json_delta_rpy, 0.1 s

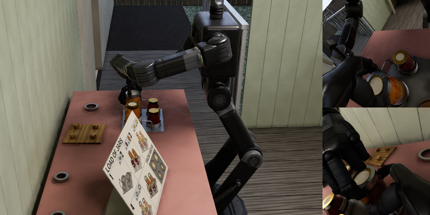R 388 -81 78, -33 85 -41, 93 36 0, 71, tips 15 10 125, 24 97 125, 6 95 125, -11 42 56, -22 41 51. L 381 -65 126, 0 1 -100, 57 82 1, 63, tips 20 -5 124, 25 -81 126, 7 -84 125, -10 -43 56, -22 -42 51. Base. Camera 355 1929 1026, -5 -90 -44, -100 5 1

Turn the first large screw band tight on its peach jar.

{"right": {"position": {"x": 0.8, "y": 0.4, "z": 0.8}, "grip": 0.75, "middle": {"middle_x": 0.8, "middle_y": 1.5, "middle_z": -0.1}}, "left": {"position": {"x": 0.8, "y": 1.7, "z": -0.2}, "grip": 0.67}}
